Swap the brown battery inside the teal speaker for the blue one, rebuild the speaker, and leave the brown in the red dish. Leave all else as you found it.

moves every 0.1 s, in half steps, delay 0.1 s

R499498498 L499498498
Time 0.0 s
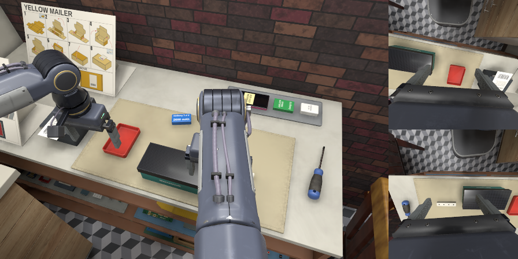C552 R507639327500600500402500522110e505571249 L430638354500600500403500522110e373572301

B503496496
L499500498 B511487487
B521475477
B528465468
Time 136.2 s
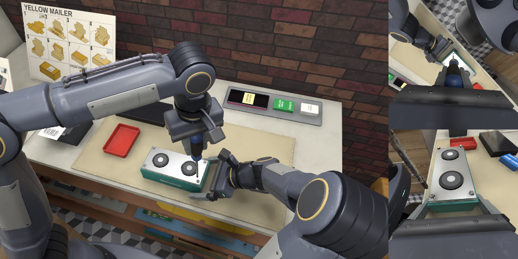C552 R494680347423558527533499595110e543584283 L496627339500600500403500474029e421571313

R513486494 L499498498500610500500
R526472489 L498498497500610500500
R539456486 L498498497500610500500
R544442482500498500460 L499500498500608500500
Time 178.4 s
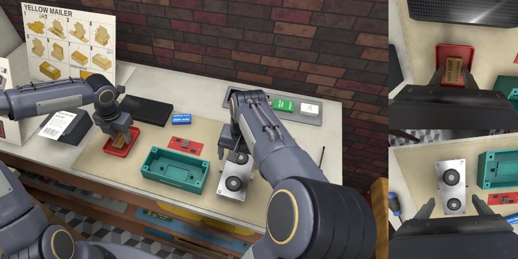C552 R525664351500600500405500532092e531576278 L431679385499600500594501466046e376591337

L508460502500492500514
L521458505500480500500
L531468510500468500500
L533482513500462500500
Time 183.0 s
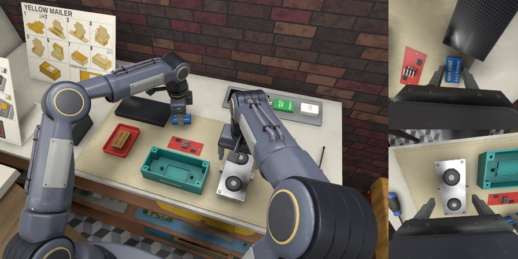C552 R525664351500600500405500532092e531576278 L481680407500600500499500600042e422605357

L499498498500500500460
L499498498500500500490
L499498498500500500490
L499498498500500500490
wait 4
L499478498
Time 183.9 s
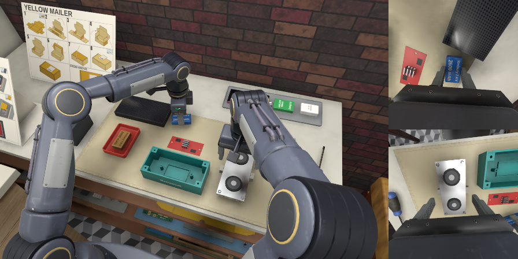C552 R525664351500600500405500532092e531576278 L481680407500600500500500600037e422605357

L499454496
L499432484500502500500
L498424470500506500500
L497446439500512500500
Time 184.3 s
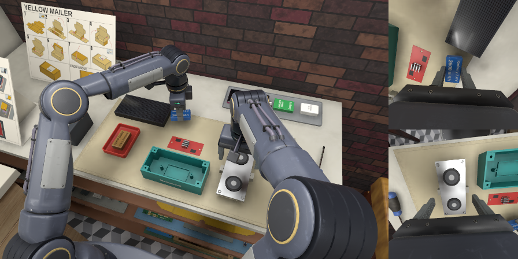C552 R525664351500600500405500532092e531576278 L481669405500600500501500600037e421599354

L496474410500516500500
L495492397500518500500
L493498395500518500500e463462467
L493500395500518500500e467468469
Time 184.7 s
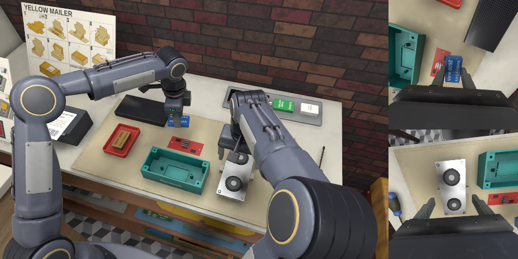C552 R525664351500600500405500532092e531576278 L480664389500600501511499599037e415591347

L495498397498520501500
L496498396498520501500
L495498404500516500500
L495498419499514498500
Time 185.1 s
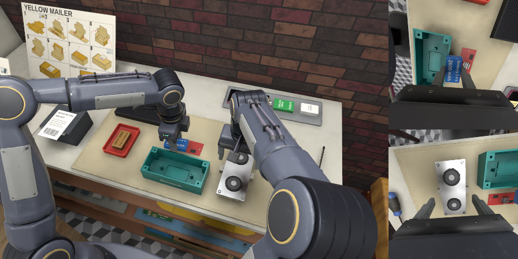C552 R525664351500600500405500532092e531576278 L479664363500600501527499596037e408582337

L495498440497512499500
L497498468
L499498488
hold
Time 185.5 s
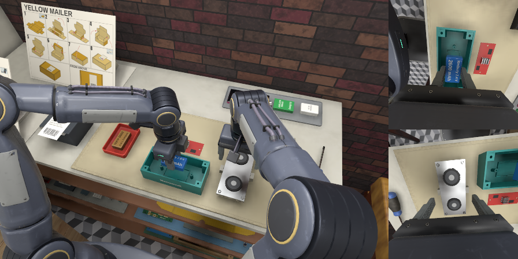C552 R525664351500600500405500532092e531576279 L479664353500600500533500594037e406580335

hold
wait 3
L500520500
L502542499
L502552499
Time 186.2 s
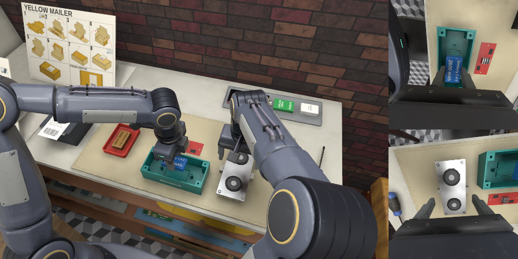C552 R525664351500600500405500532092e531576278 L479666353500600500533500594037e407581335

L501550497502500499500
L499540498
L499528498
L499518498
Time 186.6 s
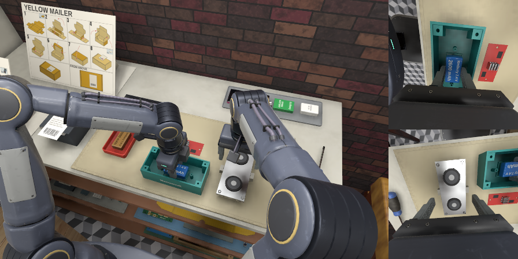C552 R525664351500600500405500532092e531576278 L479676353500600500533500594037e410583339

L499512498
L499508498
L499512498
hold
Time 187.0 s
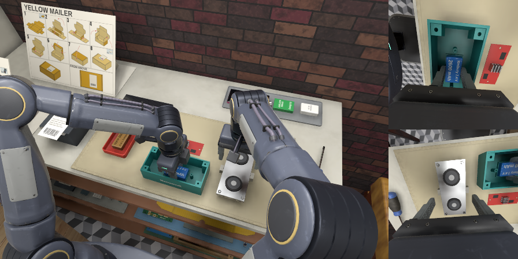C552 R525664351500600500405500532092e531576279 L479679353500600500533500594037e410584340

hold
L499504498
L499498498
L499494498
L499492498
hold
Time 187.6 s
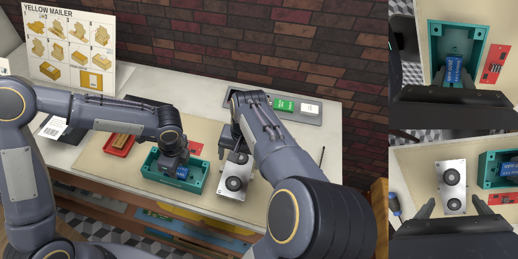C552 R525664352500600500405500532092e531576279 L479679353500600500533500594037e410584339

L500494500
hold
L499496498
hold
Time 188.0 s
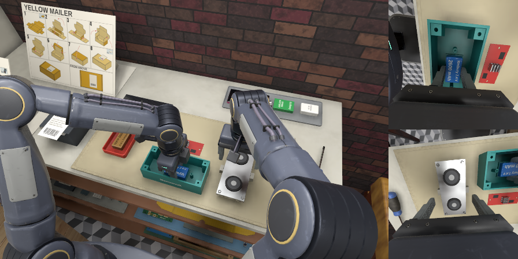C552 R525664351500600500405500532092e531576278 L479678353500600500533500594037e410584339

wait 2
L499500498
L499502498
L499504498
L499504498500500500510
L499504498500500500509
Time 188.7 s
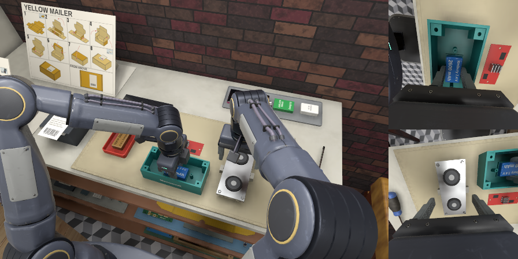C552 R525664351500600500405500532092e531576278 L479679353500600500533500594037e410584339

hold
hold
hold
L499498498
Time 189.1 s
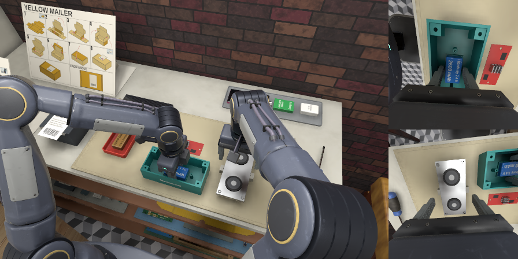C552 R525664351500600500405500532092e531576279 L479679353500600500533500594046e410584340

L499494498
L499476498
L500452500500500500504
L502430506
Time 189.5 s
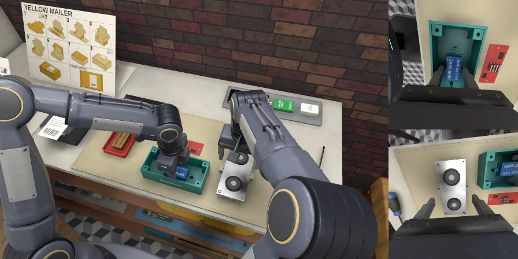C552 R525664351500600500405500532092e531576278 L479674353500600500533500594046e409583338

L505422518
L513446554e506512515
L520478588
L524502602
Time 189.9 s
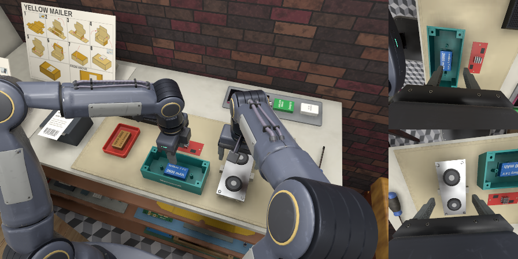C552 R525664351500600500405500532092e531576278 L482663364500600500533500594050e410584340

L521512595501498502500
L513524561
L506532530
L501522509
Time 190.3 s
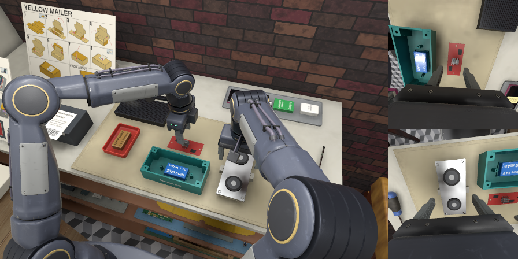C552 R525664352500600500405500532092e531576278 L485666378499600500532500595050e415590346

hold
L499500498
hold
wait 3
L499514498499502498494
